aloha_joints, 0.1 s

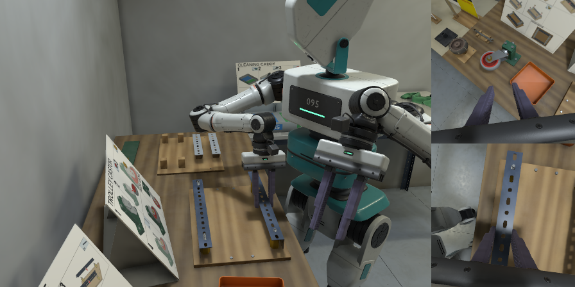R joints 69 24 -78 126 -111 95 37, 323 -13 63, 9 17 -98, 87 -50 0, 35. L joints 77 63 -46 113 -110 107 53, 504 364 270, 48 13 -87, 26 -97 0, 43. Torso joints 375. Base. Camera 1032 738 728, -52 -75 -41, -82 58 -2
[1.350, 1.100, -0.796, 1.972, -1.921, 1.863, 0.923, 0.33, 1.207, 0.418, -1.358, 2.204, -1.929, 1.655, 0.650, 0.27, 0.375, 0.000, 0.000, 0.000]

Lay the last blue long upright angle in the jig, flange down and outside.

[1.351, 1.100, -0.795, 1.972, -1.921, 1.863, 0.923, 0.33, 1.204, 0.423, -1.356, 2.215, -1.937, 1.648, 0.655, 0.19, 0.375, 0.000, 0.000, 0.000]
